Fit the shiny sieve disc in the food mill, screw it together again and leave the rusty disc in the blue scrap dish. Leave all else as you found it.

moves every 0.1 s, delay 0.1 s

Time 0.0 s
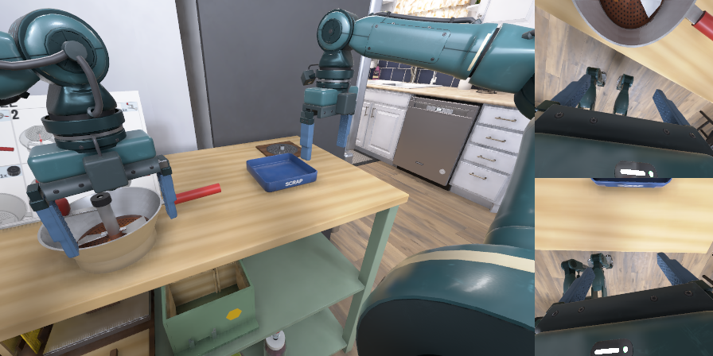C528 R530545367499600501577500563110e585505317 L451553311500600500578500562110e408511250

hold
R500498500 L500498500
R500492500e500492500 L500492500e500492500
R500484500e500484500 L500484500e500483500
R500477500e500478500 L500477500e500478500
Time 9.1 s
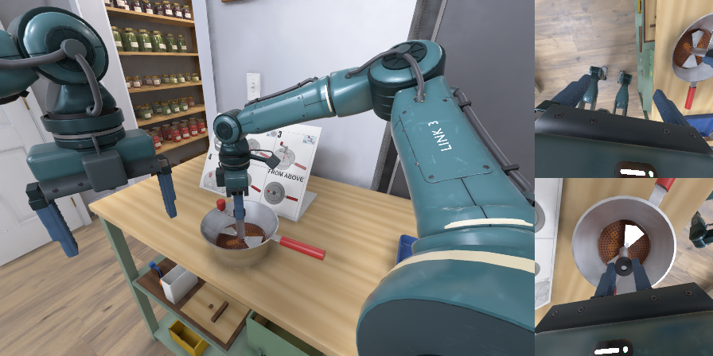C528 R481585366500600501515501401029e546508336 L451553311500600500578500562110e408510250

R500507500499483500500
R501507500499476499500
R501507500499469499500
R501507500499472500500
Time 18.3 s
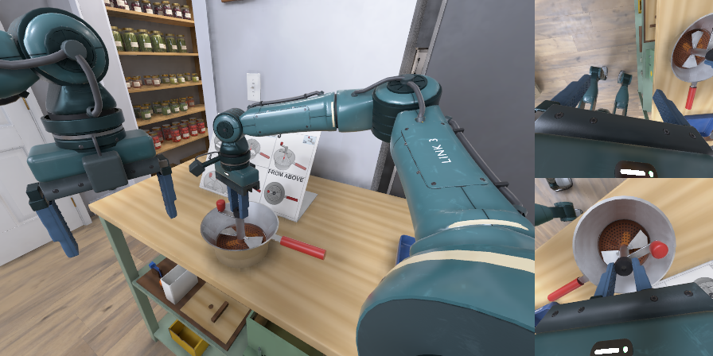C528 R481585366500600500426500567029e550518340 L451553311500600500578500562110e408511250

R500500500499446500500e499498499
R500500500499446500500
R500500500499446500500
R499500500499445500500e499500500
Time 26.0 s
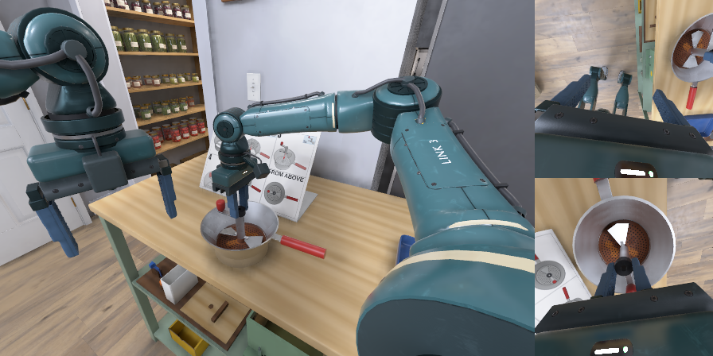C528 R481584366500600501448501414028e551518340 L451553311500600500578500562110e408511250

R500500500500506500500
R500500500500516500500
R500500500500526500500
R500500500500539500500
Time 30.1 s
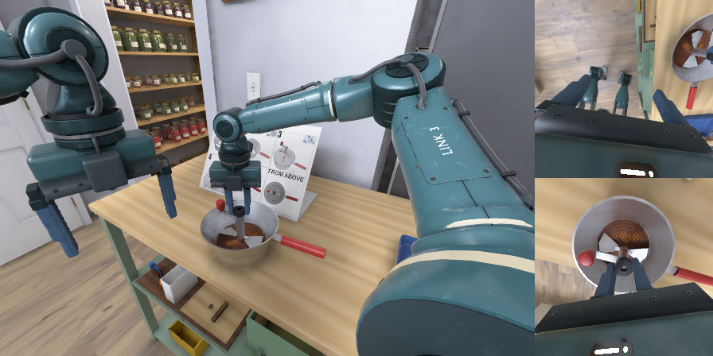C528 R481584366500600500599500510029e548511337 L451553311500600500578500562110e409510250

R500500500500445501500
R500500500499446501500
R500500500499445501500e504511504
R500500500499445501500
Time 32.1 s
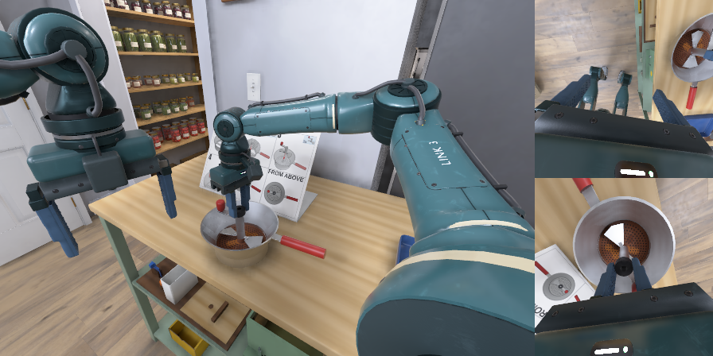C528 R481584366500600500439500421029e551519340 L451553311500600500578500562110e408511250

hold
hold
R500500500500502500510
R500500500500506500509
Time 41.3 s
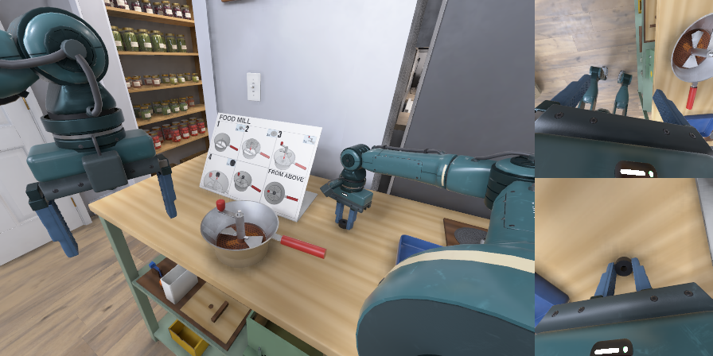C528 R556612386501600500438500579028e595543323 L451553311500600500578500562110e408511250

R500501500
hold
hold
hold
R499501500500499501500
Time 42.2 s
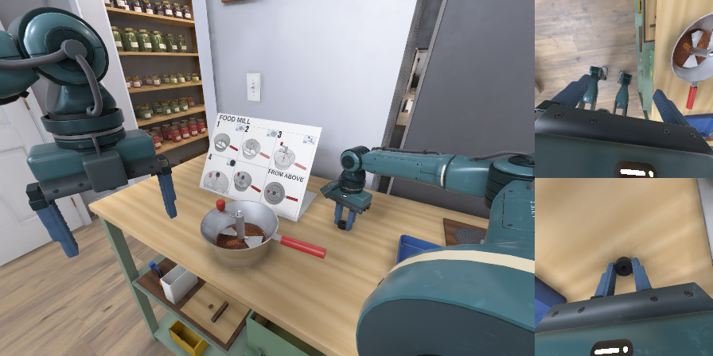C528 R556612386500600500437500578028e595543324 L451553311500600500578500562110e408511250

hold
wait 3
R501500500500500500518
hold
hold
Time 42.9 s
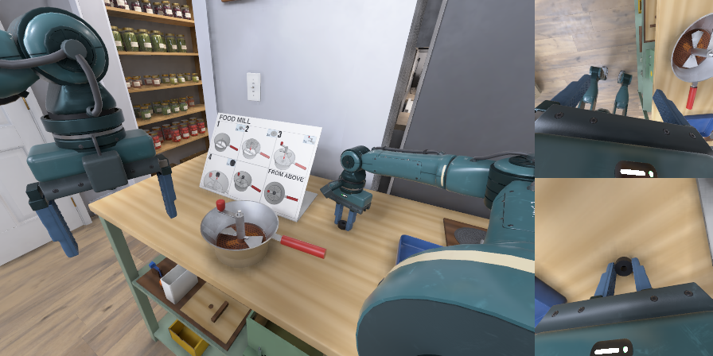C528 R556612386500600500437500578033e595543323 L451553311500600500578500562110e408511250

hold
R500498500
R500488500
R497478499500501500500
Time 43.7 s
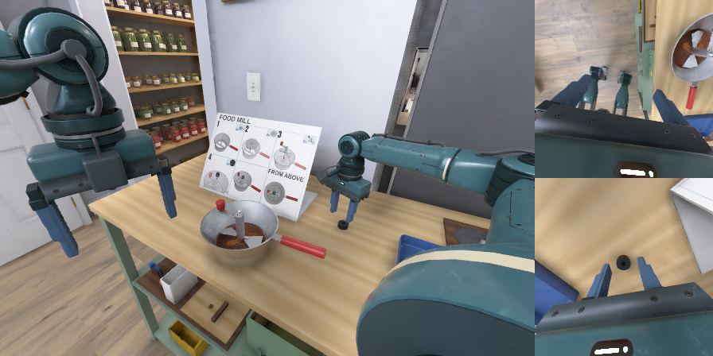C528 R551600384500600500444500583046e595541323 L451553311500600500578500562110e408511250

R447477485500518500500
R446478485499519500500
R446479485499520500500e469470514
R445479485500520500500e467474513
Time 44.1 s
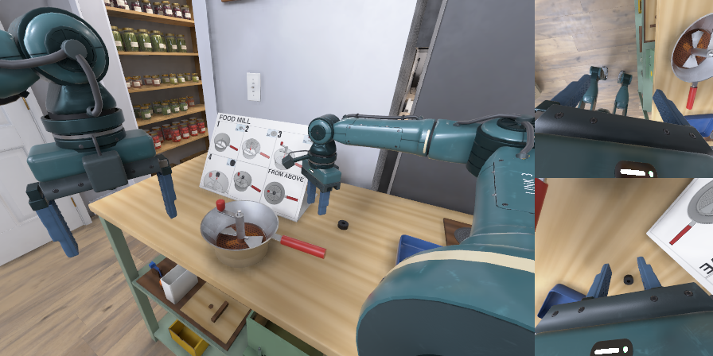C528 R529590379500600500468500595046e585528329 L451553311500600500578500562110e408510250

R445478485500521500500
R446479486500521501500
R446478486500521501500
R449481486500520500500
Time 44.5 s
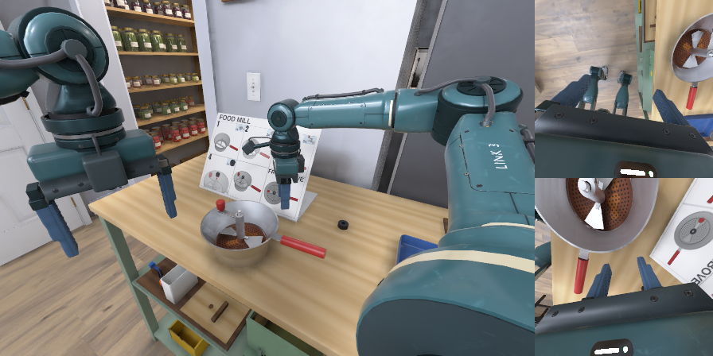C528 R506580372500600500497500600046e569516334 L451553311500600500578500562110e408510250

R453485487500520500500
R461491489500519500500
R473499493500518501500
R483506496500517501500
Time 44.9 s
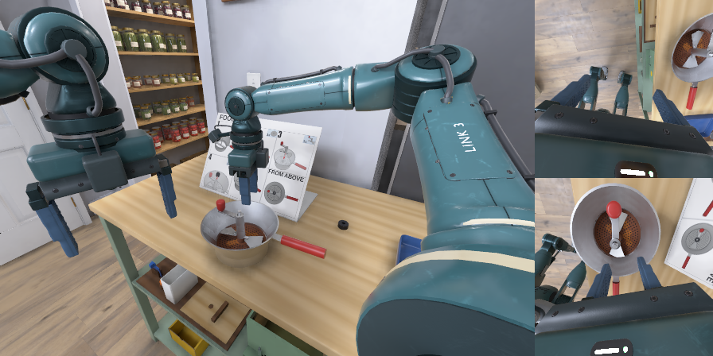C528 R486574367501600500526500596046e553508335 L451553311500600500578500562110e409510250

R492508498500516500500
R497507499500514500500
hold
R500501500500502500500
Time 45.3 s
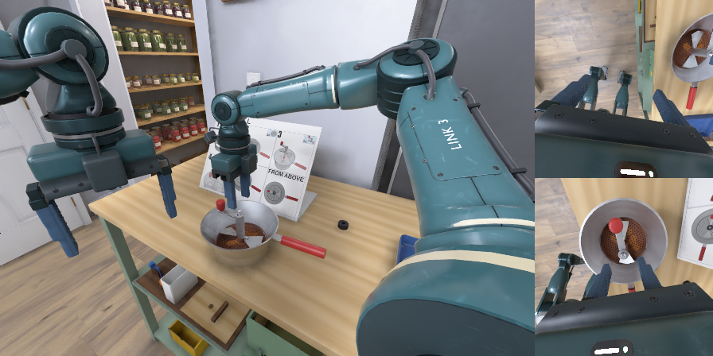C528 R482576365500600500548500588046e548507335 L451553311500600500578500562110e409510250

hold
hold
R500508500500500500492
R500517500
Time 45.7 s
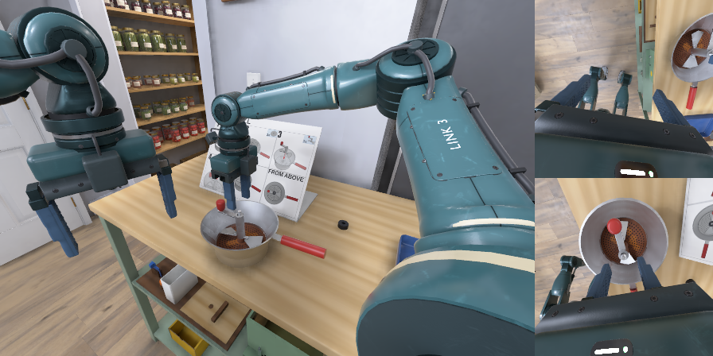C528 R482577365500600500550500587046e548507335 L451553311500600500578500562110e409510250

R501526500501500501500
R501529501
R500527500
R500522500
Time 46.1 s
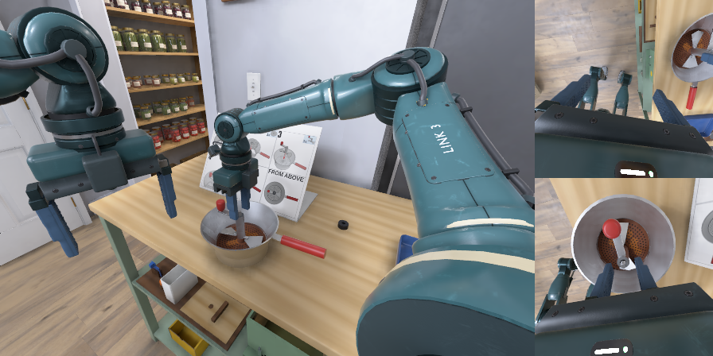C528 R482586366500600501550500587038e548510337 L451553311500600500578500562110e408510250

R500516500500500500500
R500511500
hold
hold
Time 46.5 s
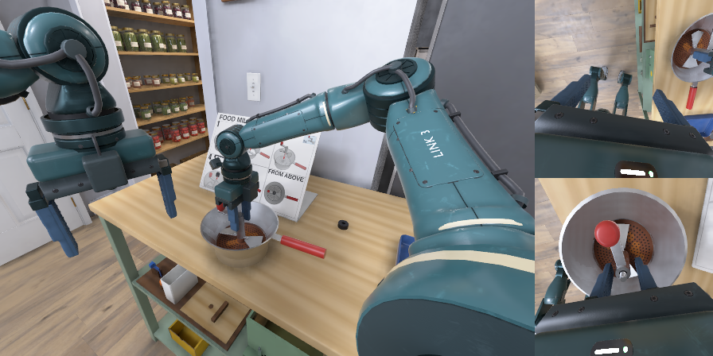C528 R482594365500600500550500587038e546513338 L451553311500600500578500562110e408510250

hold
R500500500500500500462
hold
hold
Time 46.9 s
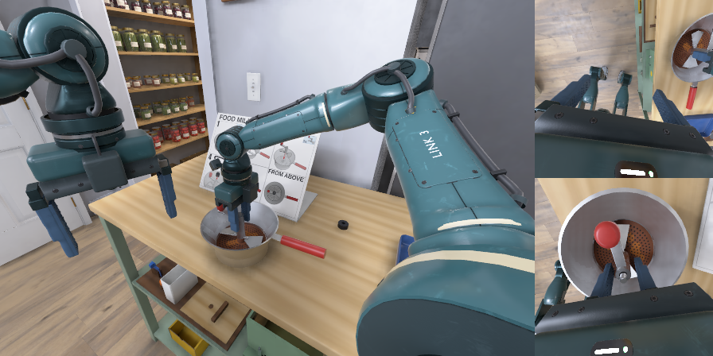C528 R481594366500600500550500587032e546513338 L451553311500600500578500562110e408510250

hold
hold
hold
R500495500
R500487500
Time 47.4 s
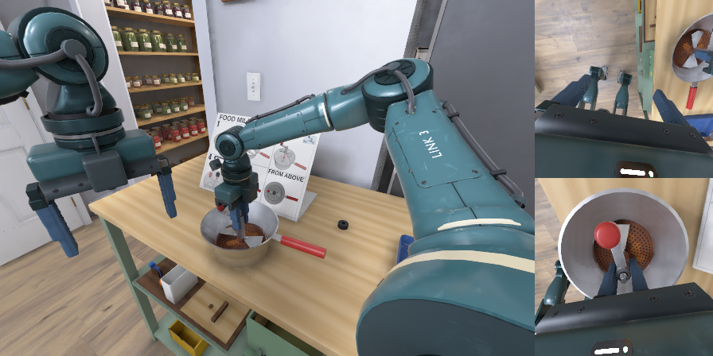C528 R482594366500600500550500587022e546513338 L451553311500600500578500562110e408510250

R500478500
R500471500
R500468500
R499468500
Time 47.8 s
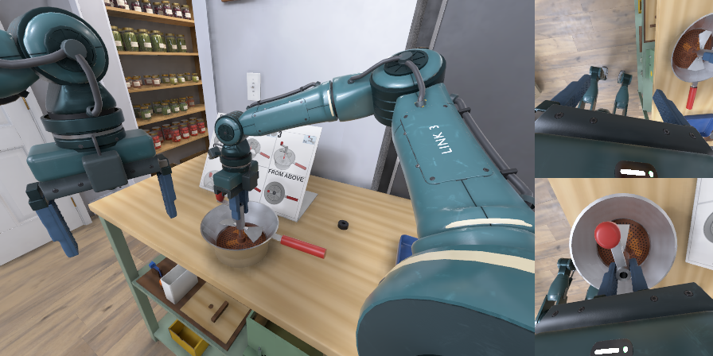C528 R482584365500600500550500587022e548510337 L451553311500600500578500562110e408510250

R499469500
R500469500
R507471498501500499500
R520475494502500497500
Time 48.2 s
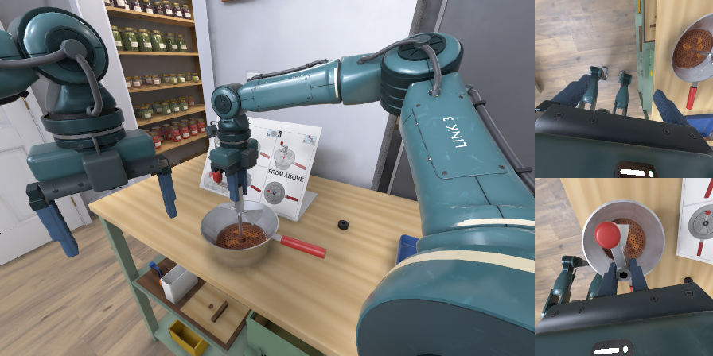C528 R482571365500600500550500587022e549506334 L451553311500600500578500562110e409510250

R534482490503500495500
R545492487504500494500
R549502485505500494500
R550507485505500494500e544512490
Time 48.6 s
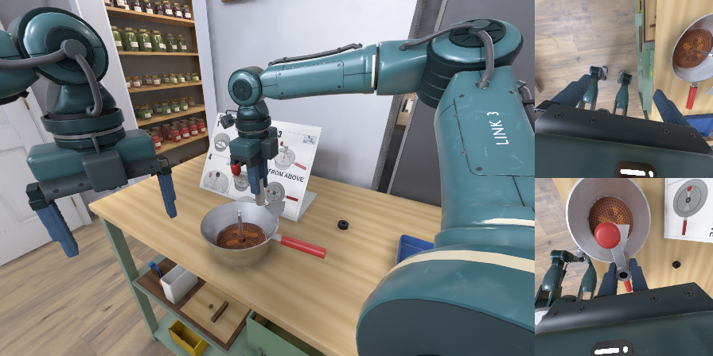C528 R497566361507600506550492586022e560503330 L451553311500600500578500562110e409511250

R549510487505500493500
R548516490504500493500
R545523493505500493500
R542530497505501493500
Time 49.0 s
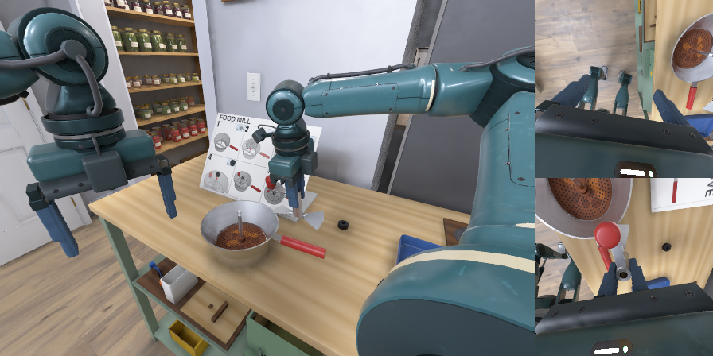C528 R517571356515598513548481586022e578509326 L451553311500600500578500562110e408511250

R537536501505500493500
R531540505504500493500
R525541507504500494500
R520540508504500495500
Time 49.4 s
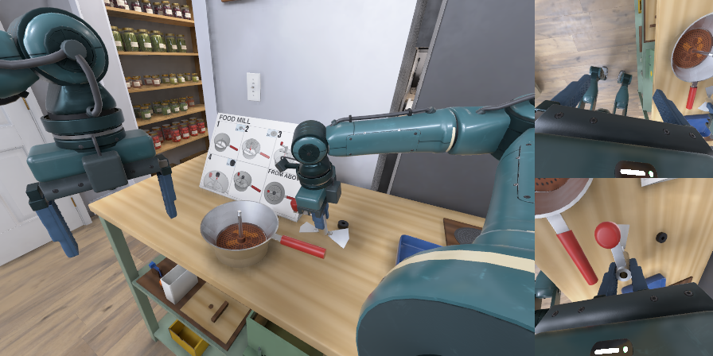C528 R532587357525595520546471584022e588521324 L451553311500600500578500562110e408511250

R515533507503500496500e502516503
R509523506
R505515504
R503509502
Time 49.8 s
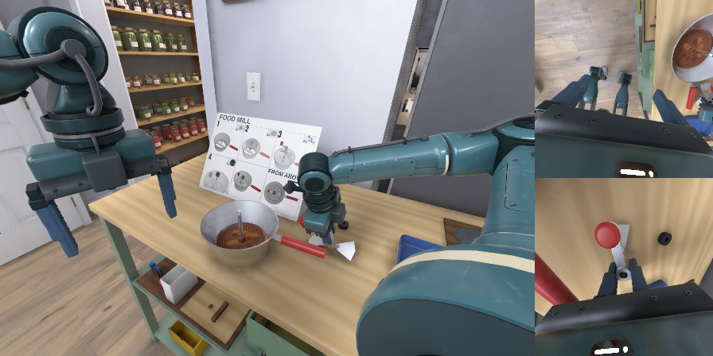C528 R538600360529593523545466582022e590528325 L451553311500600500578500563110e408510250

R501505501
hold
hold
hold
R500500500500500500500
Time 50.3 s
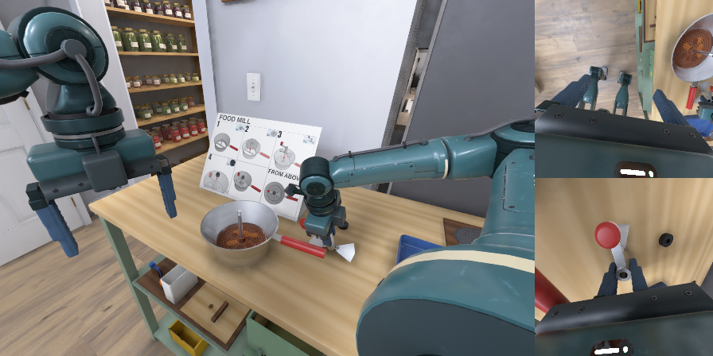C528 R538601361529593523545465582022e590529325 L451553311500600500578500562110e408510250

hold
hold
hold
R500500500500500500516
hold
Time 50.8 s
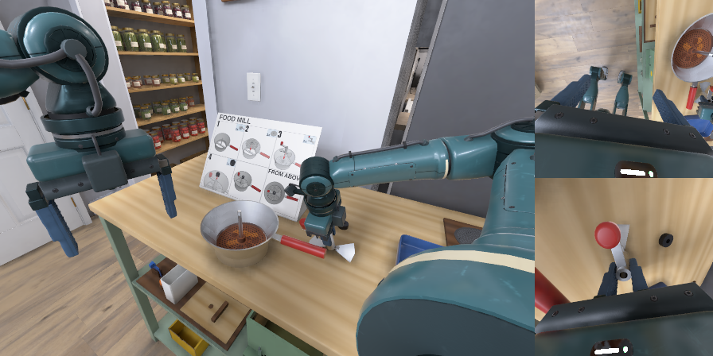C528 R538601360529593524545465582022e591529325 L451553311500600500578500562110e408510250

hold
hold
R499498499
R498491497
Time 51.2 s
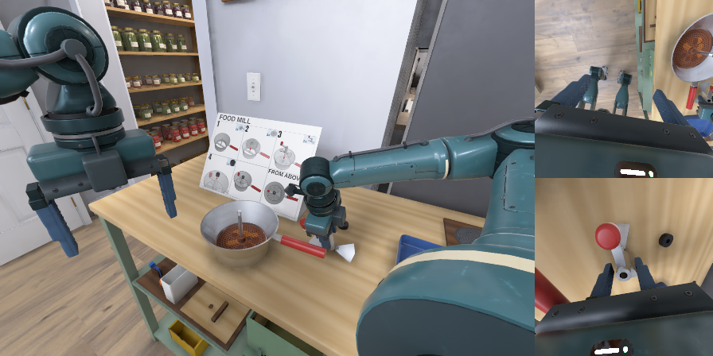C528 R538601360529593524545465582038e591529325 L451553311500600500578500562110e408510250

R495483495
R492475494
R486470494499500500500
R474467497497500502500
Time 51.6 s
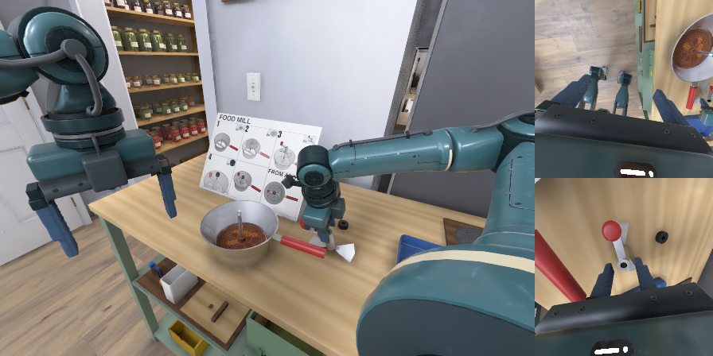C528 R535593358529593524545465582038e590527324 L451553311500600500578500562110e408510250

R463469501496500504500
R455476505496500505500
R450482508495500506500
R448485509495500506500
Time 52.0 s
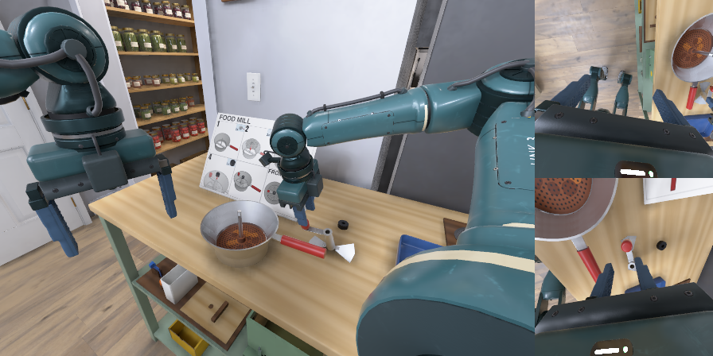C528 R519581359524595519547472584038e578513327 L451553311500600500578500562110e408510250

R448485510495500507500
R448486510495500507500
R450488510495500507500
R454492509495500507500
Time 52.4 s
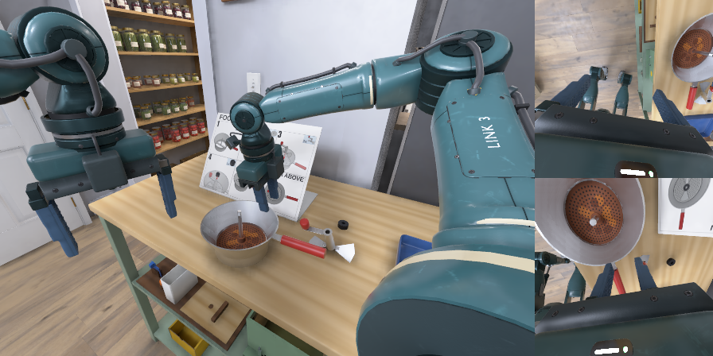C528 R497575363515598511549483586038e560505331 L451553311500600500578500562110e408510250

R463497508495500507500
R474504506495500507500
R484508503496500507500
R492508501497500506500
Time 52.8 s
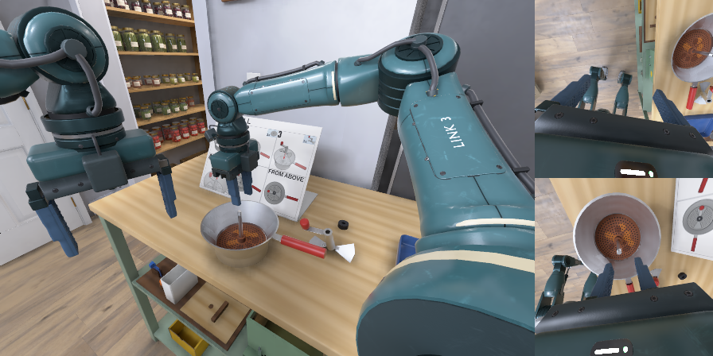C528 R483575365506600503550495587038e548506334 L451553311500600500578500562110e409510250

R497506500497500504500
hold
hold
R500500500
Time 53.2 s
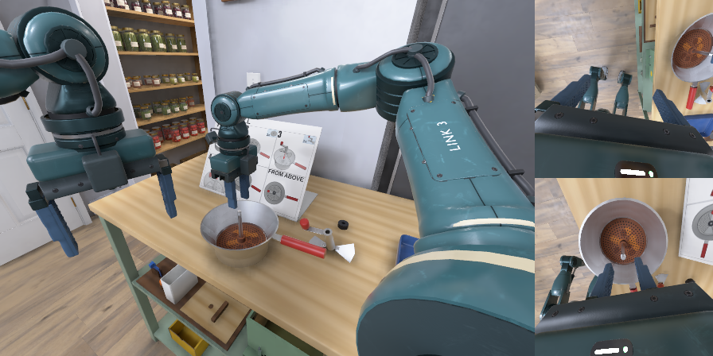C528 R482576366501600500550500587038e548508336 L451553311500600500578500562110e408510250

hold
R500504500
R500514499500500501500
R500526499
R500537500
R500542500
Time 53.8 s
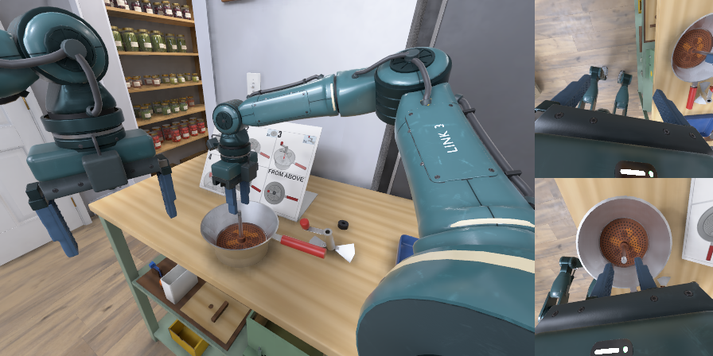C528 R482582365500600500550500587038e548510337 L451553311500600500578500562110e408510250

R500541499
R500535500
R500526500
R499517500
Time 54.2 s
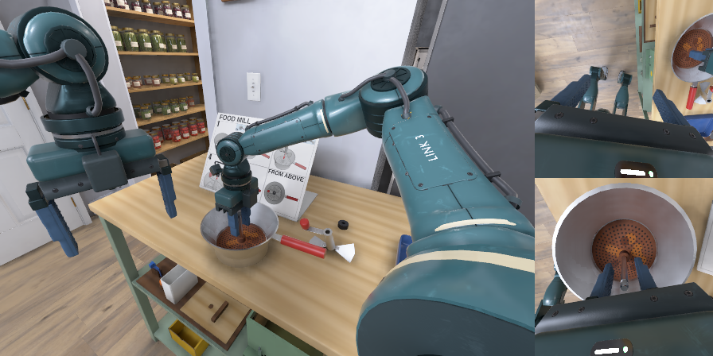C528 R481599365500600500550500587038e546516340 L451553311500600500578500562110e408510250

R499511500
R500506500
hold
hold
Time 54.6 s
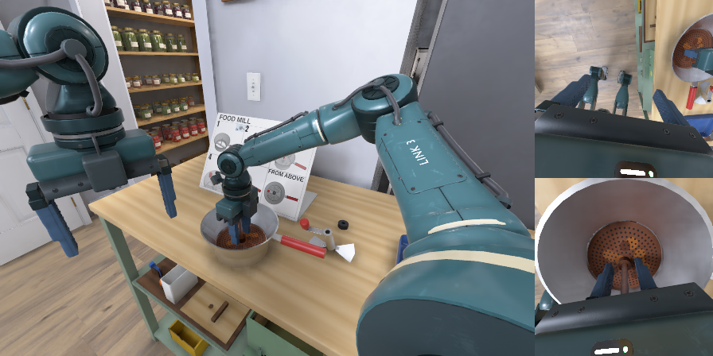C528 R481604365500600500550500587038e544518341 L451553311500600500578500562110e409510250

R500501500500500500462
hold
hold
hold
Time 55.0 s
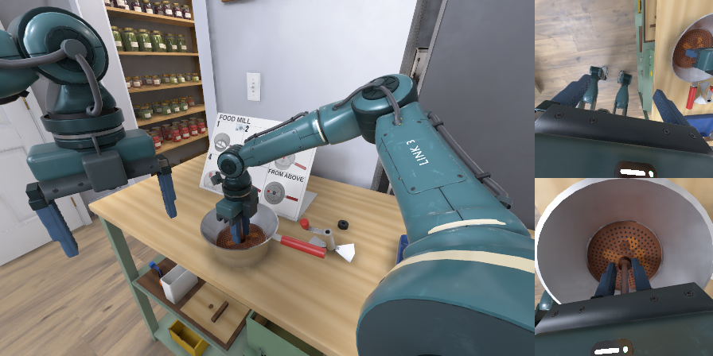C528 R481604365500600500550500587024e544518341 L451553311500600500578500562110e408510250

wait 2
R500498500
R500489500
R500478500
R500470500
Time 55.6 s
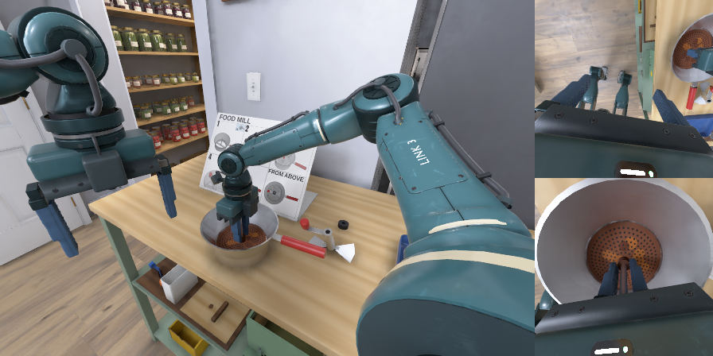C528 R481603365500600500550500587021e545517340 L451553311500600500578500562110e409510250

R500467500
R500467500
R500467500
R499467500
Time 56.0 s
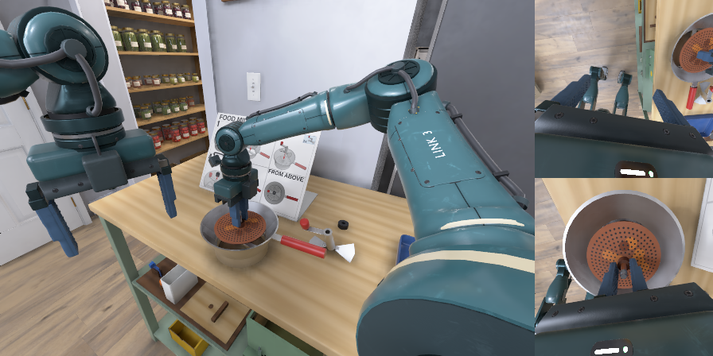C528 R481590365500600500550500587021e548512338 L451553311500600500578500562110e409510250

R505468499
R520472495
R536479492e541500491
R549490490
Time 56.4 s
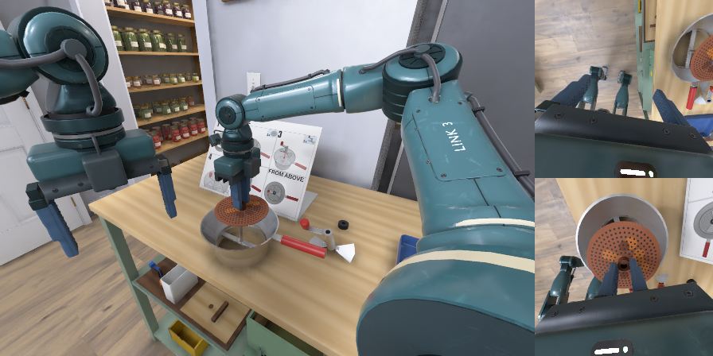C528 R485576364500600500550500587021e553508335 L451553311500600500578500562110e409510250

R554500488
R556504487
R556505487
R556505487
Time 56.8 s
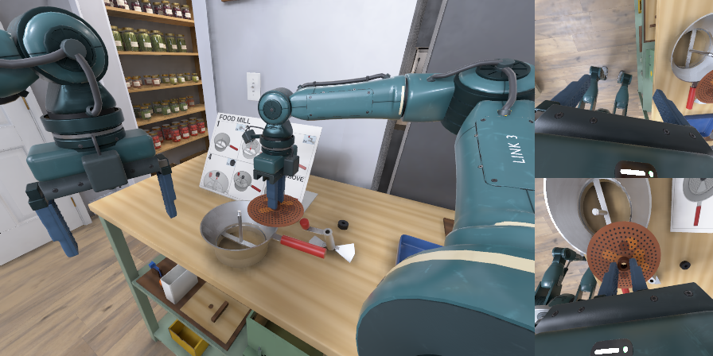C528 R506575360499600500550500587021e575514330 L451553311500600500578500562110e408510250

R556506487
R556506487500500499500
R550505488
R537504492e511559487
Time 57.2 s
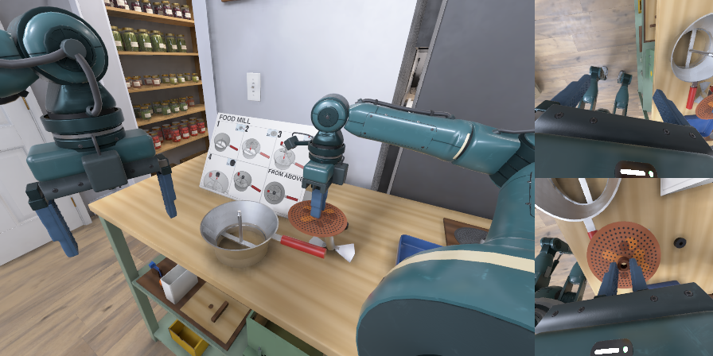C528 R530577354499600500550500587021e596539322 L451553311500600500578500562110e408510250

R527503494500500499500e509529486
R523503495e511509484
R522502495e514502482
R524502494e514501480
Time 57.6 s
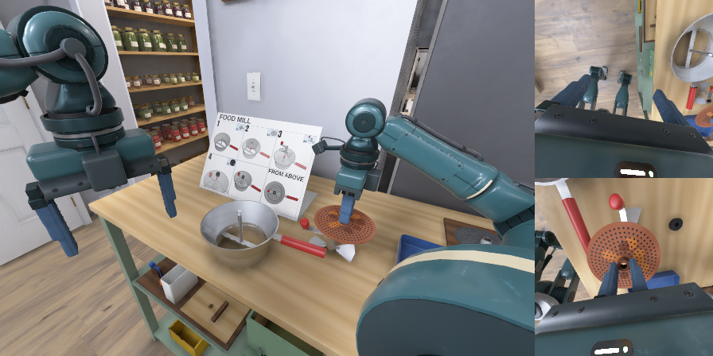C528 R543579351499600501550500587021e601556315 L451553311500600500578500562110e409510250

R531504492e517504473
R538503492e519503467
R545504490e520504460
R551504489e518504457
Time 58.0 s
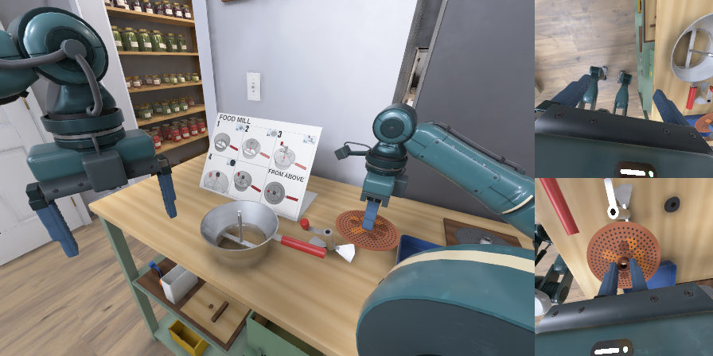C528 R556580348499600501550500586021e608557304 L451553311500600500578500562110e408510250

R554507488e515506455
R554509488e511509457
R552514488
R547519489
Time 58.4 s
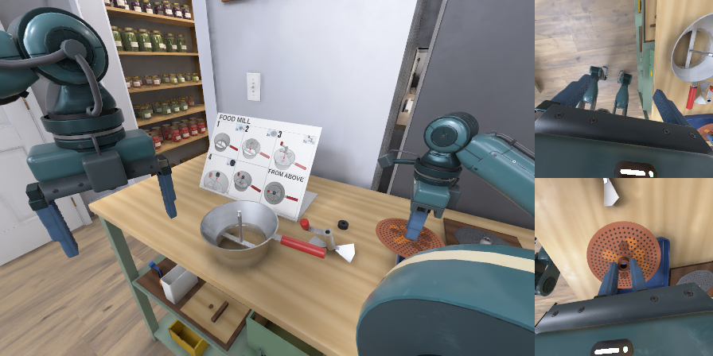C528 R579583343500600501550500586021e614560285 L451553311500600500578500562110e408511250

R537522492e499519474
R524523495e497518483
R512520498
R505514499500500500500
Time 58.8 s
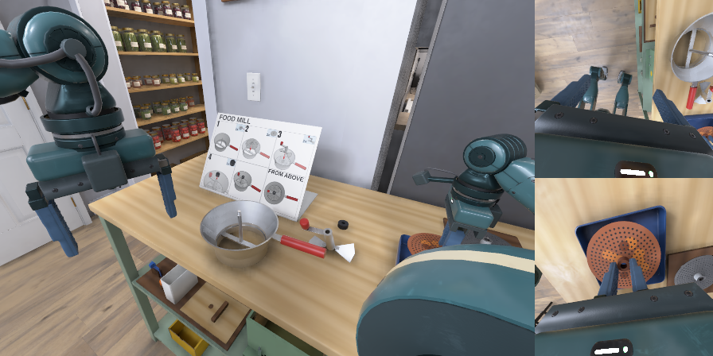C528 R595592339500600500550500586021e615567274 L451553311500600500578500562110e408510250

R501508500
hold
R500501500
hold
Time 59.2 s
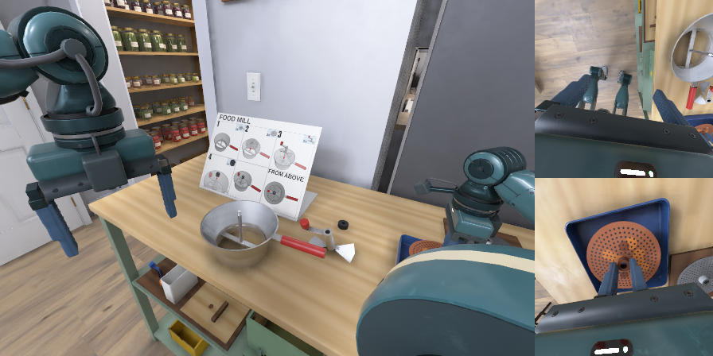C528 R596596339500600500550500586021e614568272 L451553311500600500578500562110e408510250

hold
R501505499
R504512498
R504519497e497509492
R503522498e495515493
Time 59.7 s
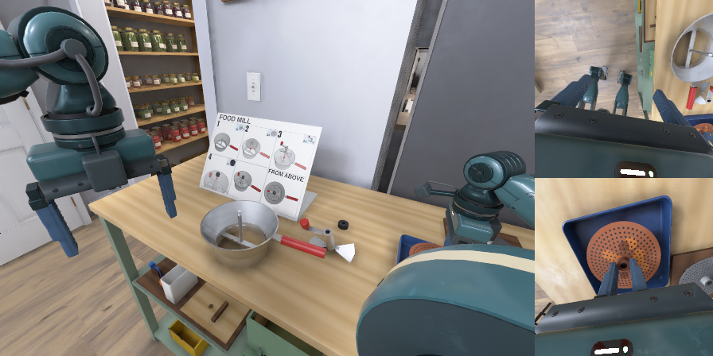C528 R597599339500600500550500586021e614569270 L451553311500600500578500562110e409510250

R501520499e495514496
R500515500e497508497
R500510500e498505498
R500506500
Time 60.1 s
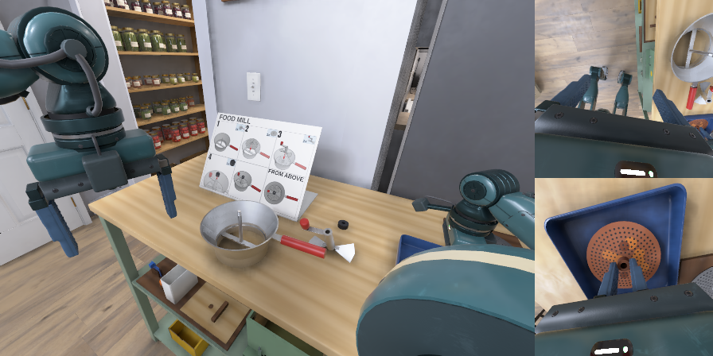C528 R598607338500600500550500586021e613574268 L451553311500600500578500562110e408510250

R500503500
hold
hold
hold
